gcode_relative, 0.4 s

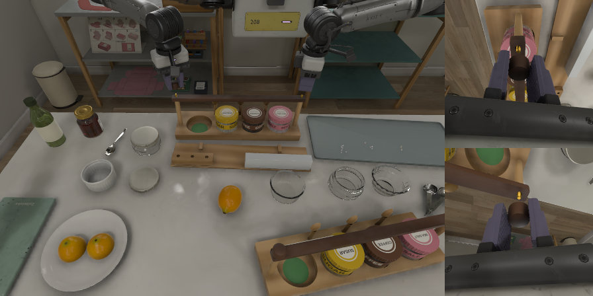R 450 -337 198, 0 -1 -100, 46 -89 0, 25. L 455 64 196, 0 -1 -100, 98 -22 0, 25. Base. Camera 1133 -179 646, -68 -1 -74, -1 100 -1

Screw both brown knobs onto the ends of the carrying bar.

T1 G91 G1 X0.0 Y0.0 Z-2.0 A0.0 B0.0 C0.0 S0.1
T2 G91 G1 X-0.3 Y0.5 Z-2.5 A0.0 B0.1 C0.2 S0.4
